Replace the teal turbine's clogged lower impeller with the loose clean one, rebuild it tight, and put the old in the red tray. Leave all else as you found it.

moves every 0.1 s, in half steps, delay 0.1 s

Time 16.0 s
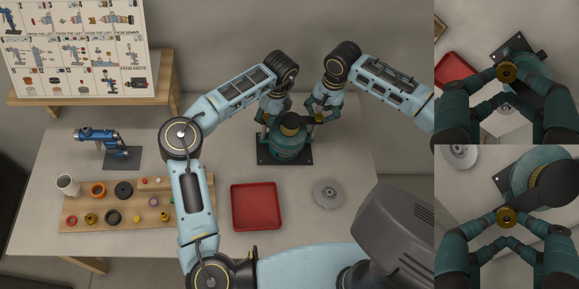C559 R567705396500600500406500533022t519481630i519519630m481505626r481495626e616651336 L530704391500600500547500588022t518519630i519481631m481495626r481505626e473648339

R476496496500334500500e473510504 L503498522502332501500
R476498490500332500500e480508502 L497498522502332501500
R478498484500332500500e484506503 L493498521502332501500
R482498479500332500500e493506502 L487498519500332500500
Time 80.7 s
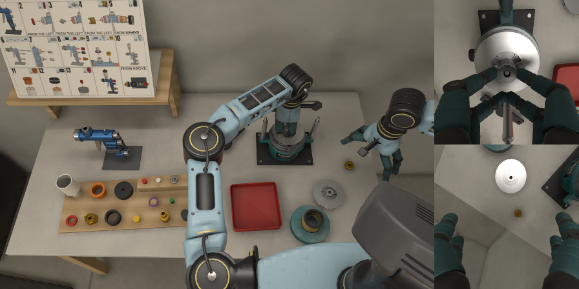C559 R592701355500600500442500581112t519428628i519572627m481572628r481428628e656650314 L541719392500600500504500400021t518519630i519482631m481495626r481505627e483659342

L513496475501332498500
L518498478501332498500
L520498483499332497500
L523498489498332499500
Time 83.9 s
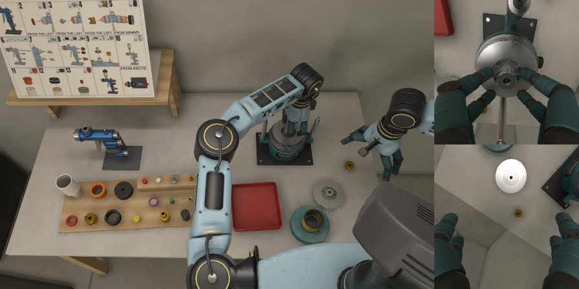C559 R592701355500600500442500581112t519428628i519572627m481572628r481428628e656649314 L548719392500600500517500599034t519525631i519475631m481476631r481524631e489657342

L491498489500668500500
L491500489500668500500
L489500490500668500500
L487500494500666500500
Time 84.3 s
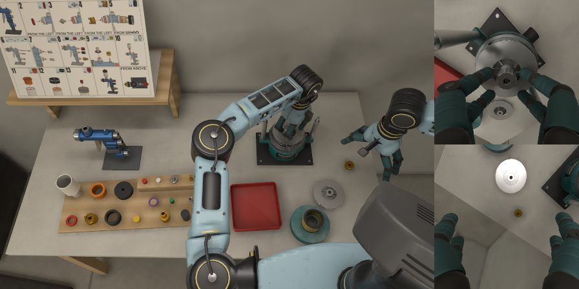C559 R592701355500600500442500581112t519428628i519572627m481572628r481428628e657649314 L547719390500600500587500549034t519525631i519475631m481475631r481524631e487658342

L487498496500666500500
L488498498500666500500
L489498501500668500500
L489500503500668500500
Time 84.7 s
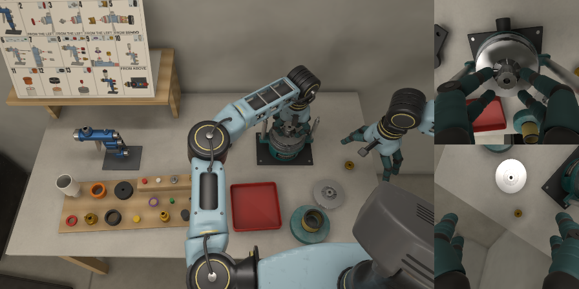C559 R592701355500600500442500581112t519428628i519572627m481572628r481428628e657649314 L545719390500600500593500464034t519525631i519475631m481475631r481524631e485658342

L490500505500668500500
L489498507500668500500
L489498509500666500500
L486498510500666500500
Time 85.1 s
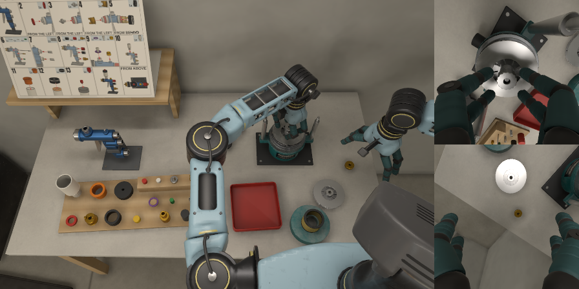C559 R592701355500600500442500581112t519428628i519572627m481572628r481428628e657649314 L544719392500600500530500405034t519525631i519475631m481475631r481524631e485659342

L486498516500666500500
L487498519500660500500t500495500i500506500m500505500r500494500
L493498515500618500500t500498500i500503499m500502499r500498499
L495500509500570500500t500493498i500512497m500512497r500488497
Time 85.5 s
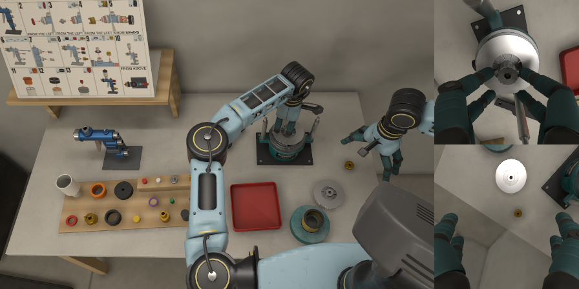C559 R592701355500600500442500581112t519428628i519572627m481572628r481428628e656649314 L542719394500600500450500413028t519522631i519478631m481478631r481522631e485660342

Lt500496500i500505500m500504500r500496500
Lt500501501i500498501
Lm500501502r500499502
Li500498500m500503501r500497501
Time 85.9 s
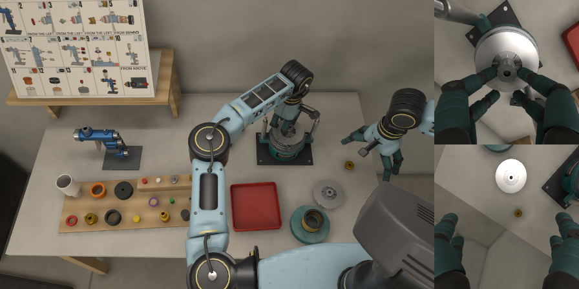C559 R592701355500600500442500581112t519428628i519572627m481572628r481428628e657649314 L542719395500600500439500420027t519522631i519478631m481482631r481517631e486660342

hold
Lt500491497i500513496m500510496r500490496
Lt500495500i500505500m500502500r500499500
Lt500499500i500500501r500499500
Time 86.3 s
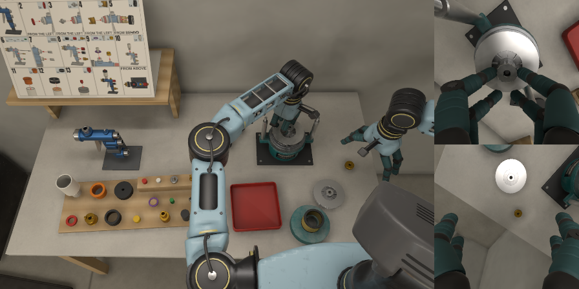C559 R592701355500600500442500581112t519428628i519572627m481572628r481428628e656649314 L542719395500600500439500420024t519520631i519480631m481488630r481512630e486660342

Lt500493498i500511497m500508497r500492497
Lt500486494i500522491m500519491r500480491
Lt500481492i500529486m500525486r500475486
Lm500519489r500481489
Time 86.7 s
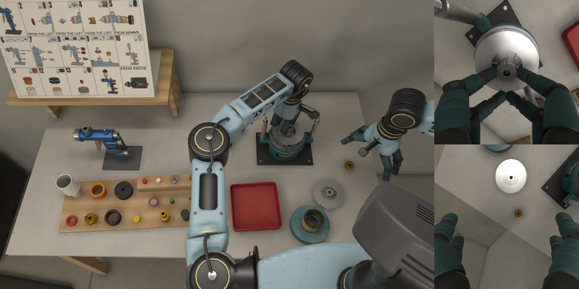C559 R592701355500600500442500581112t519428628i519572627m481572628r481428628e656649314 L542719395500600500439500420021t519519630i519481631m481494628r481505628e486660342

Lt500481492i500528486m500520488r500481488
Lm500520489r500481489
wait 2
L497498491500452500500
L494498481500402500500e487492500
L494498475500360500500e480488498
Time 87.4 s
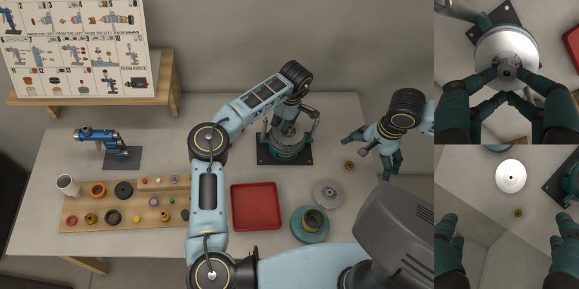C559 R592701355500600500442500581112t519428628i519572627m481572628r481428628e657649314 L541719394500600500454500411021t518519630i519481631m481495628r481505628e485660342

L497498472500342500500
L503498472500336500500
L507498473500334500500
L514498475501332498500
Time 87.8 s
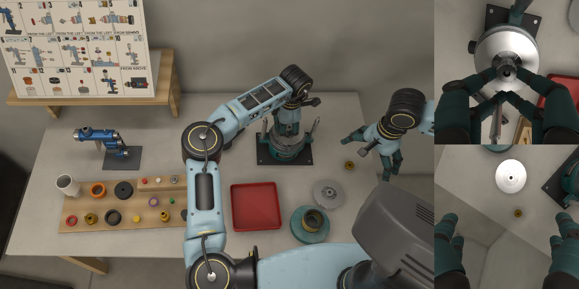C559 R592701355500600500442500581112t519428628i519572627m481572628r481428628e657649314 L541719391500600500526500403021t518519630i519481631m481495628r481505628e482658342

L518498478501332498500
L522498484501332498500
L523498489500332500500
L525498496500332500500
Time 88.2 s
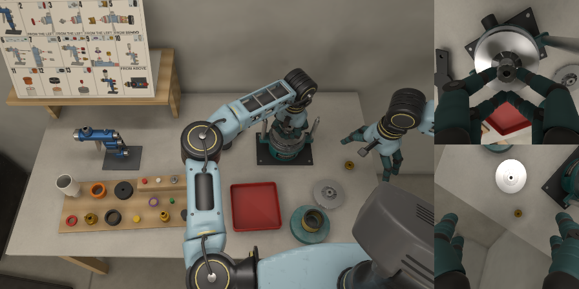C559 R592701355500600500442500581112t519428628i519572627m481572628r481428628e656649314 L544719388500600500595500469021t518518630i519481631m481495628r481505628e483658342

L525498502500332500500
L523498508501332498500
L522498511501332498500e534494501
L518498516501332498500
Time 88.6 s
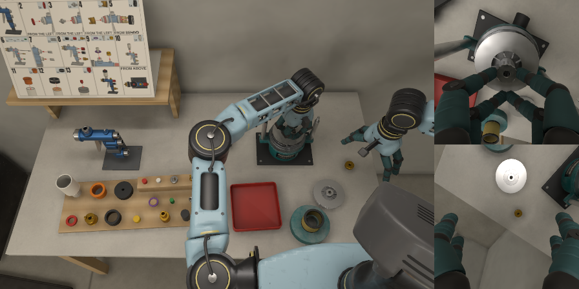C559 R592701355500600500442500581112t519428628i519572627m481572628r481428628e656649314 L548719388500600500584500554021t518518630i519481631m481495628r481505628e487657342

L512498521500332500500
L507498523500332500500
L503498524500332500500
L496498524502334501500t500482493i500529486
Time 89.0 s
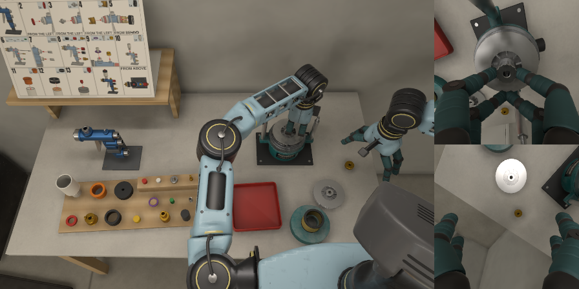C559 R592701355500600500442500581112t519428628i519572627m481572628r481428628e657649314 L551719392500600500511500599021t518518630i519481631m481495628r481505628e492657342

L490498524502334501500
L485496520502334501500
L480496517500332500500
L475498513501332498500
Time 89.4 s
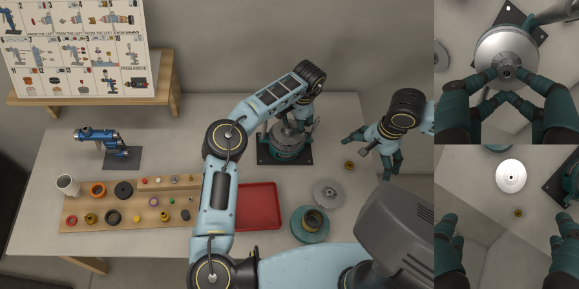C559 R592701355500600500442500581112t519428628i519572627m481572628r481428628e656649314 L550719395500600500438500579021t518518630i519481631m481495628r481505628e494657342

L472498508501332498500
L472498501500334500500
L474498496500350500500t500487496i499522491m500515492r500485492
L486498491500432500500t500495499i500508498m500505498r500495498
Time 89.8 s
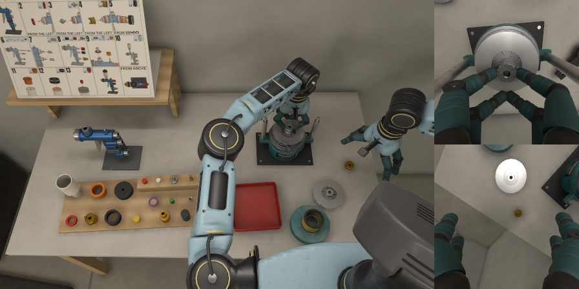C559 R592701355500600500442500581112t519428628i519572627m481572628r481428628e657649314 L546719397500600500400500502021t518518630i519481631m481495628r481505628e492656342

L502498486500526500500t500501500i500499500m500499500r500501500
L510498482500606500500t500503500i500497500m500497500r500503500
L513498479500646500500t500505500i500496500m500495500r500505500
L511498480500662500500t500508500i500493499m500486501r500514501
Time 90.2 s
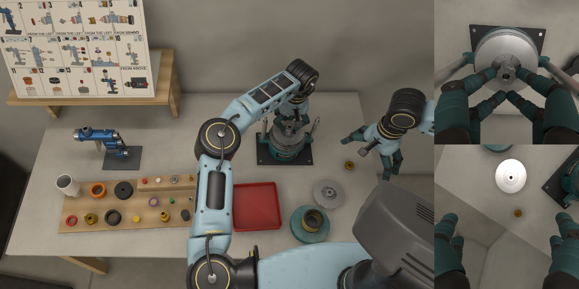C559 R592701355500600500442500581112t519428628i519572627m481572628r481428628e657649314 L546719395500600500402500520027t518522631i519478631m481492629r481508629e490656342

L508498484500666500500t500504500i500496500m500485502r500515502
L506500487500666500500t500501500i500499500m500487502r500513502
L504500489502666501500
L502500488502666501500r500504501
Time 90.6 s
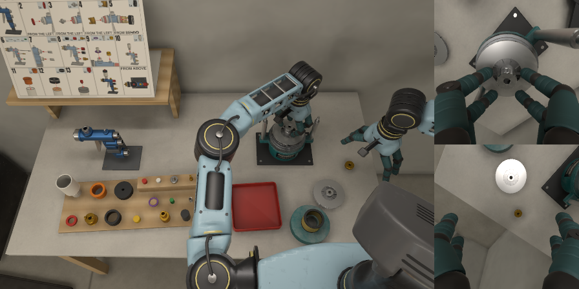C559 R592701355500600500442500581112t519428628i519572627m481572628r481428628e656649314 L547719393500600500453500588035t518525631i519474631m481477631r481523631e490657342

L500498487502668501500m500498500
L498498487500668500500e497500501
L496498488500668500500m500499500r500501500
L494498487500668500500
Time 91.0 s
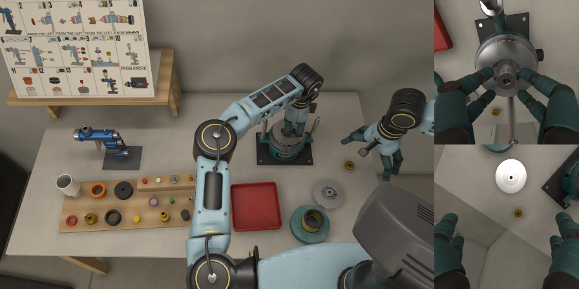C559 R592701355500600500442500581112t519428628i519572627m481572628r481428628e656649314 L548719392500600500528500596034t518525631i519475631m481476631r481524631e489657342

L491498489500668500500
L489500490500666500500
L487500494500666500500
L487500496500666500500
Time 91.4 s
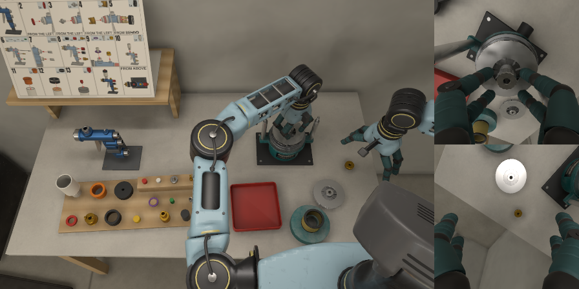C559 R592701355500600500442500581112t519428628i519572627m481572628r481428628e657649314 L547719390500600500592500539034t518525631i519475631m481475631r481525631e487657342

L488498498500668500500
L487498500500668500500
L489498503500668500500
L484498503501668498500
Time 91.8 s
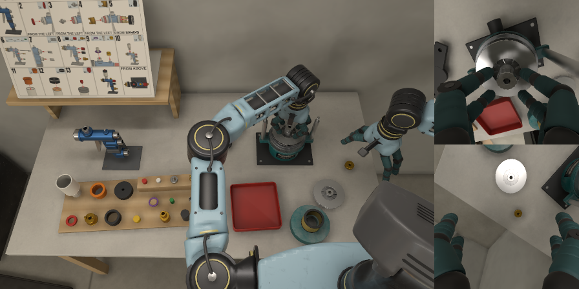C559 R592701355500600500442500581112t519428628i519572627m481572628r481428628e657649314 L545719391500600500583500444034t518525631i519475631m481475631r481525631e485658342

L482498504501666498500
L478498510500666500500
L479498512502658501500t500495500i500506500m500505500r500494500
L484500511500618500500t500497501i500503500m500502500r500497500
